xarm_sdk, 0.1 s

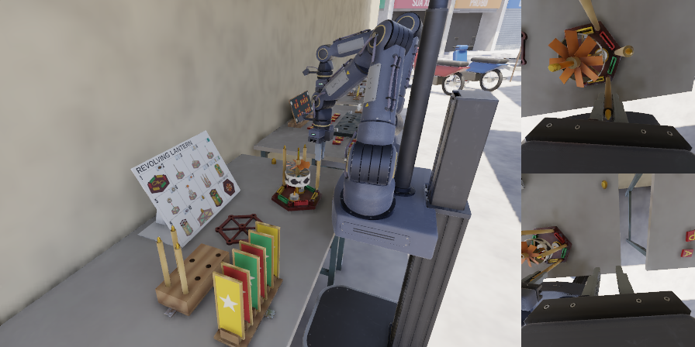R 340 -351 1148, 0 0 -100, 0 -100 0, 28. L 276 -101 1005, 0 1 -100, -27 -96 -1, 13. Base. Camera 8 988 1460, 40 -81 -43, -90 -43 -2
right.set_servo_cartesian([339.9, -351.3, 1147.6, 179.8, -0.1, 0.1])
right.set_gripper_position(214)
left.set_servo_cartesian([276.2, -101.0, 1005.0, -179.6, 0.2, -15.7])
left.set_gripper_position(99)
base.move(0.0, 0.0, 0.0)

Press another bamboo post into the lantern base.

right.set_servo_cartesian([340.0, -351.3, 1147.6, 179.7, -0.1, 0.1])
left.set_servo_cartesian([274.6, -100.5, 1002.5, -179.6, 0.2, -15.7])
left.set_gripper_position(0)
base.move(0.1, -0.1, 0.0)
